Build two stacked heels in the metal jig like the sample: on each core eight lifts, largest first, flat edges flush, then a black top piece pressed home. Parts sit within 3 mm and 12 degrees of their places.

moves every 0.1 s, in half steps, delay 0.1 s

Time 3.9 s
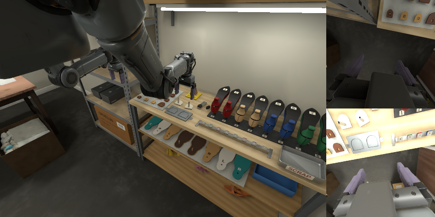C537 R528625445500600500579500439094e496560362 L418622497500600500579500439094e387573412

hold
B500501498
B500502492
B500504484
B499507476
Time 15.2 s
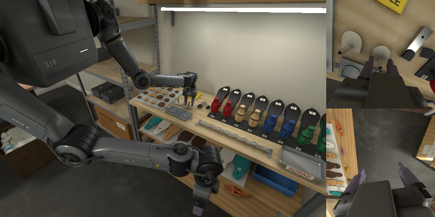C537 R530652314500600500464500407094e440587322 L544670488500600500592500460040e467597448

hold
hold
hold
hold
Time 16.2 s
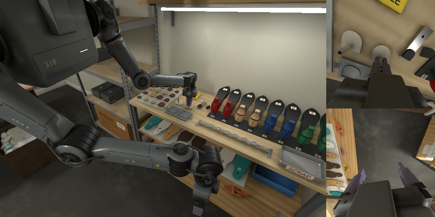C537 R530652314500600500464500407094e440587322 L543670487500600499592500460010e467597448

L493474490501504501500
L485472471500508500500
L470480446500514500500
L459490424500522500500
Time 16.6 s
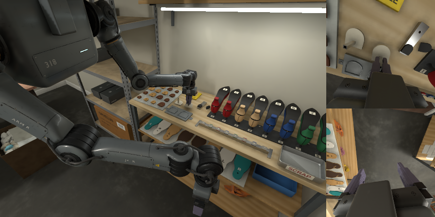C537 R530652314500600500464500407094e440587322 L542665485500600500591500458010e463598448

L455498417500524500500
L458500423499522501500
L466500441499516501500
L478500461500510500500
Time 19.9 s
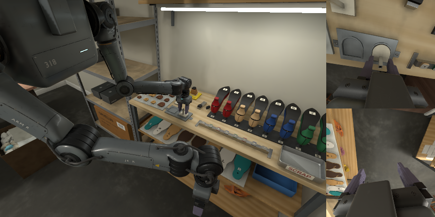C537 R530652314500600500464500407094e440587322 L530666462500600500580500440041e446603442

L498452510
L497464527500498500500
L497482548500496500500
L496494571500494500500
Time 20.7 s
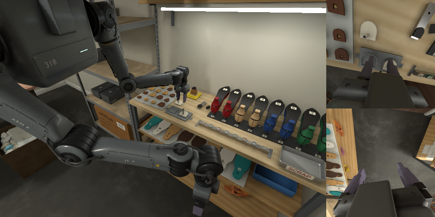C537 R530652314500600500464500407094e440587322 L528658485500600500584500445041e447602450

L496502571500494500500
L496502552
L498502534
L499506517
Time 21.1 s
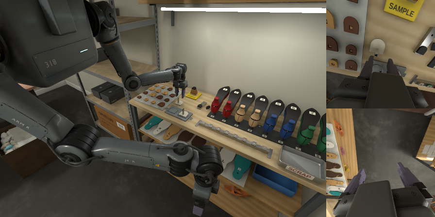C537 R530652314500600500464500407094e440587322 L527659499500600499585499448041e452601453

L500508506
hold
hold
L500500500
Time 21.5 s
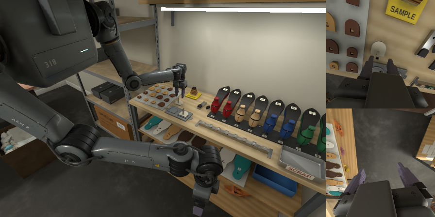C537 R530652314500600500464500407094e440587322 L527660501500600499585499447041e453601453

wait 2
L491510505501508501500
L485520511501514501500
L488532508500510500500
L497540503
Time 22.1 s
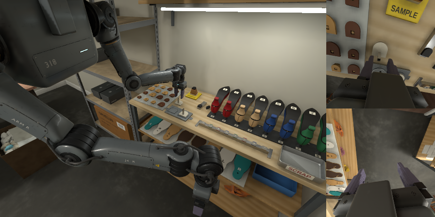C537 R530652314500600500464500407094e440587322 L525662502499600500582500443041e452601453

L500540500
L500532500
L500518500
L500506500
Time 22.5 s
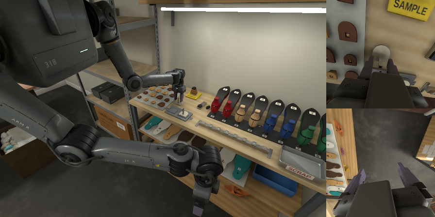C537 R530652314500600500464500407094e440587322 L525670502500600500581500442041e455601450

L500500500
hold
L500500500500502500460
hold
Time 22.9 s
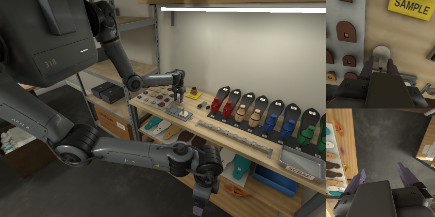C537 R530652314500600500464500407094e440587322 L525671502500600500581500442041e455601450

hold
hold
hold
hold
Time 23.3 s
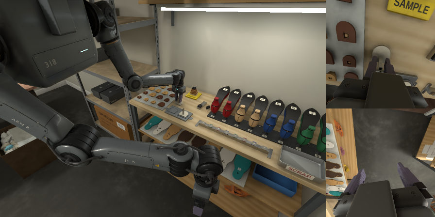C537 R530652314500600500464500407094e440587322 L525671502500600500581500441018e455601450

hold
hold
L500498500
L500490500
L499480499
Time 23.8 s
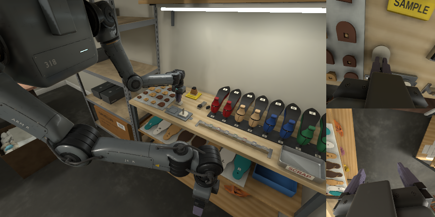C537 R530652314500600500464500407094e440587322 L525671502500600500581500441010e455601450

L494472487
L485472471
L472482445
L460492423500502500500
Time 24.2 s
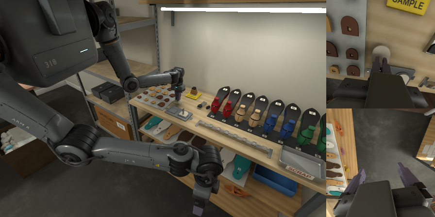C537 R530652314500600500464500407094e440587322 L523665497500600500581500441010e450602450

L456498415
L461500420500502500500
L471500440
L481500461
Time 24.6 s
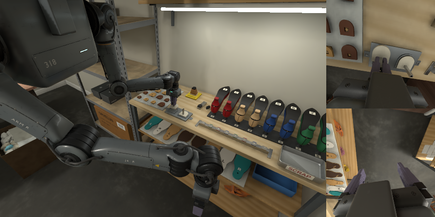C537 R530652314500600500464500407094e440587322 L514664480500600501580500440010e435604444

L491504481
L497504494
L501502499
hold
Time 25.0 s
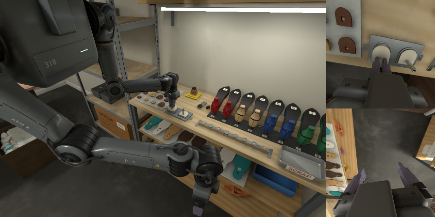C537 R530652314500600500464500407094e440587322 L512665476500600500580500440010e431604442

hold
L500500500
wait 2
L501504501
L501508501
L500510500
L500512500
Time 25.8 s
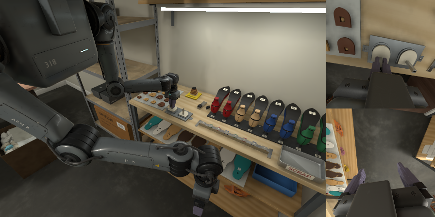C537 R530652314500600500464500407094e440587322 L512666476500600500580500440010e431604442

L500510500
L500508500
hold
hold
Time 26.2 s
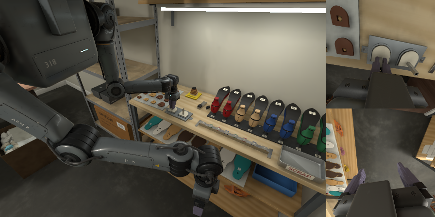C537 R530652314500600500464500407094e440587322 L512668476500600500580500440010e432604440

L499504501500500500540
L500504500500500500540
L500504500500500500540
L500502500500502500540
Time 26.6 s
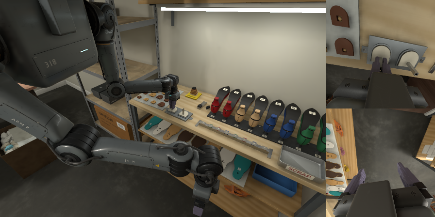C537 R530652314500600500464500407094e440587322 L512668476500600500580500440014e432604440

L500500500500502500538
L500500500500500500500
hold
hold
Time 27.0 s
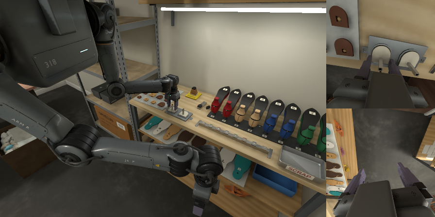C537 R530652314500600500464500407094e440587322 L512669476500600500580500439050e433604440

hold
hold
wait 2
L500488500
L499474501
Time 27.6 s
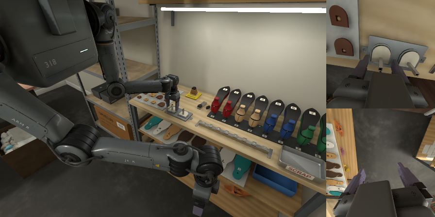C537 R530652314500600500464500407094e440587322 L512669476500600500580500440066e433604440

L497458505
L492450509
L480462529
L463484552500498500500
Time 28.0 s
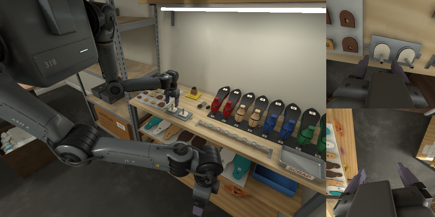C537 R530652314500600500464500407094e440587322 L511660477500600500580500439066e430604445

L449500569
L440508580500498500500
L439510584500498500500
L439514584500498500500
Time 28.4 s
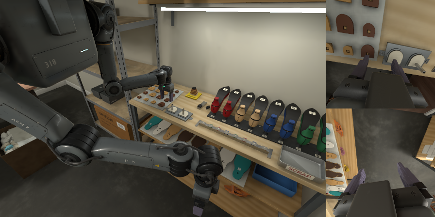C537 R530652314500600500464500407094e440587322 L501659492500600500580500441066e427604444

L440514586
L439514584501498501500
L437514586501496501500
L439514584
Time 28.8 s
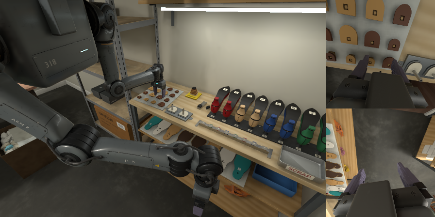C537 R530652314500600500464500407094e440587322 L487662510500600499581500442066e431604442

L446512578
L452512567500498500500
L466514549
L479518530
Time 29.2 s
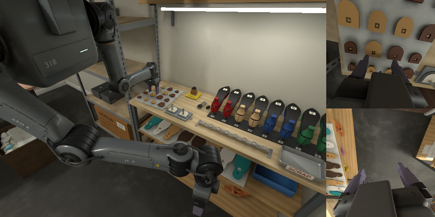C537 R530652314500600500464500407094e440587322 L475665528500600499582499443066e436604448

L489518512
L497514503
L500508500
hold
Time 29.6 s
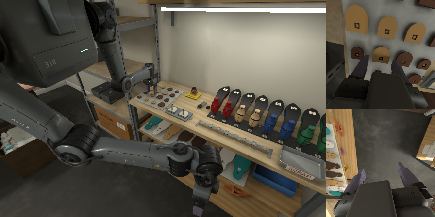C537 R530652314500600500464500407094e440587322 L472669532500600499582499443066e438604450

hold
L501510501
L501518501
L501520499
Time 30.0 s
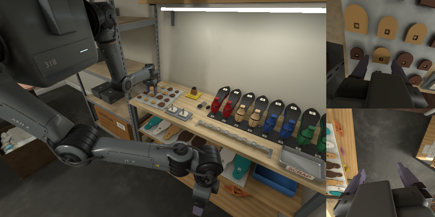C537 R530652314500600500464500407094e440587322 L472670532500600499582500443066e439603450

L501518499
L500510500
hold
hold
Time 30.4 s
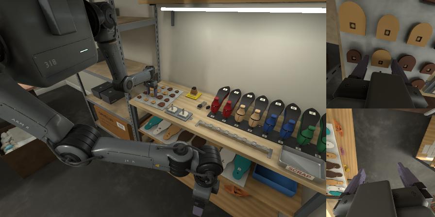C537 R530652314500600500464500407094e440587322 L472673532500600499582500443066e440603450

hold
L499502499501500501460
L500500500501500501460
L500500500500500500460
hold
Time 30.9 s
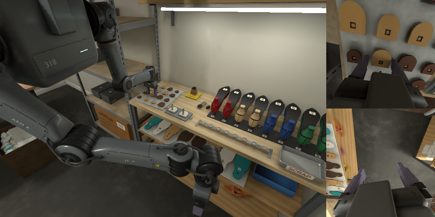C537 R530652314500600500464500407094e440587322 L472674532499600500582501443066e440603450

L501500499500500500460
L500500500500500500460
L500500500500500500490
L500500500500500500490
L500494500500500500490
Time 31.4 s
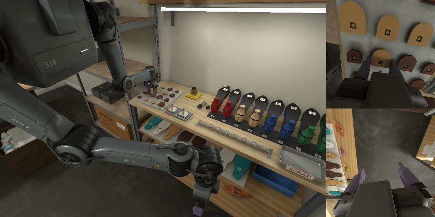C537 R530652314500600500464500407094e440587322 L472673532500600500582500443052e440603450

L500482500
L505474493
L517468482
L533472462
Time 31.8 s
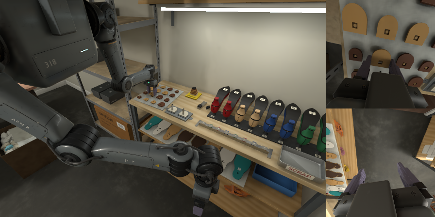C537 R530652314500600500464500407094e440587322 L472670531500600500582500443052e438604449

L552478438
L565482420
L570482416499502499500
L570482419
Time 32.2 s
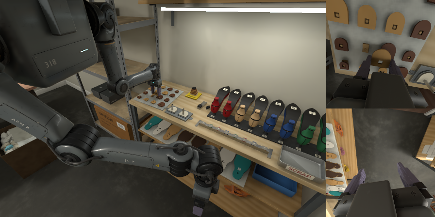C537 R530652314500600500464500407094e440587322 L483664518499600500582501443052e434604445

L568482420500502500500
L570482419
L570482419499502499500e502498517
L571484418499502499500
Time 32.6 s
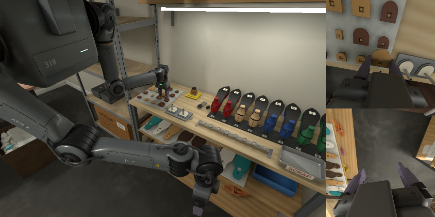C537 R530652314500600500464500407094e440587322 L498660500499600501581501442052e430604445

L571488420500502500500
L570494419
L571496418499502499500
L568498420
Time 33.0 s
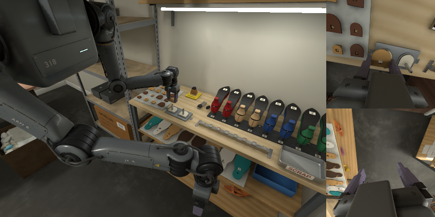C537 R530652314500600500464500407094e440587322 L514658482499600501581501441052e434604449

L562500428499502499500
L550502442
L536500457
L521502476
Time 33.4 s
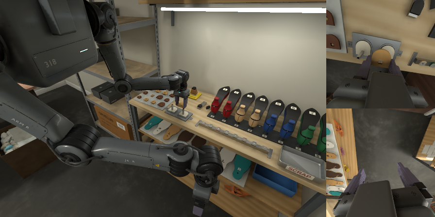C537 R530652314500600500464500407094e440587322 L528658466500600500580500440052e443603448

L508508491
L501512499
L500512500
L500508500
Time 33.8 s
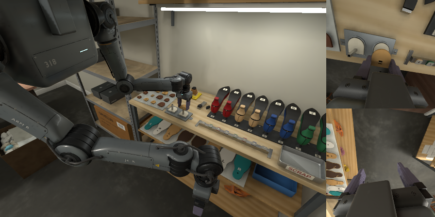C537 R530652314500600500464500407094e440587322 L530659463500600500580500440052e445603447

hold
hold
L499500499
L499496499
L499496499
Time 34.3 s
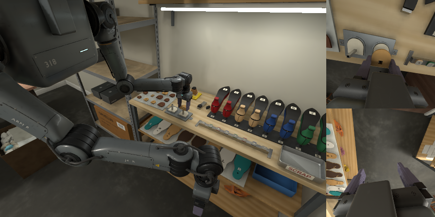C537 R530652314500600500464500407094e440587322 L531660463500600500580500440052e445603446

hold
L499504499
L499508499
hold
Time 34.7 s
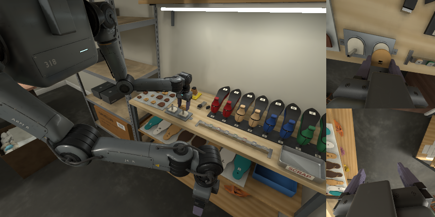C537 R530652314500600500464500407094e440587322 L530660462500600500580500440052e445603446

L500502500
hold
hold
hold
L501524501
